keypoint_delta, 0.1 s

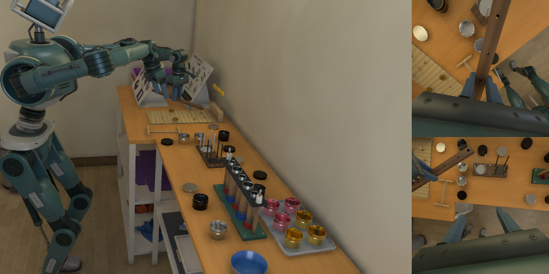R -144 513 1540, 29 94 19, 56 -1 -83, 70. L -88 603 1753, 0 100 1, -63 1 -78, 23. Base. Camera 830, 4 41 91, 100 -9 0

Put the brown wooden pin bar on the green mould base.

R500500500 L500500500514500519485500482 B504496494
